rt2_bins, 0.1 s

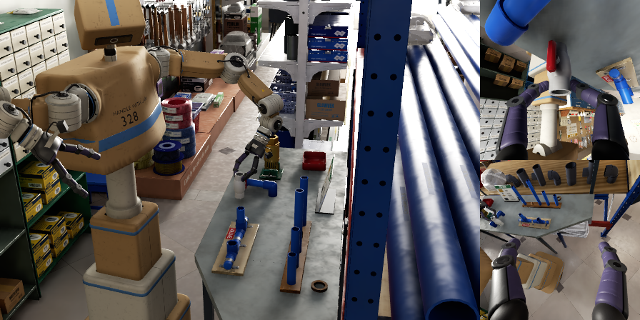R 193 -435 1298, 64 39 -67, 32 -92 -23, 126, tips 0 -74 146, 0 74 147. L 323 313 966, -36 -51 -78, 82 -57 0, 28, tips 0 22 145, 0 -22 146. Base. Camera 971 -1504 1899, -31 86 -41, 94 33 -1

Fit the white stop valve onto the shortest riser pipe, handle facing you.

0 128 128 128 128 128 128 0 128 128 128 128 128 128 124 126 145 128 128 136 227 128 128 128 128 128 128 128 128 128
